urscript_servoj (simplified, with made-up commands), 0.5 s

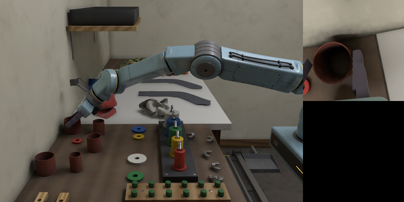R joints -1 72 -27 45 56 29 127, 901 -102 48, 74 -1 -67, -1 -100 0, 68. Torso joints 467. Base. Camera 635 910 444, -1 -95 -32, -100 1 0
servoj([-0.0131, 1.2650, -0.4799, 0.7784, 0.9745, 0.5143, 2.2169])
rq_move(14)
set_torso([0.467])
set_base([0.000, 0.000, 0.0000])

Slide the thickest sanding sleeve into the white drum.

servoj([-0.0138, 1.2655, -0.4791, 0.7793, 0.9756, 0.5125, 2.2166])
rq_move(85)
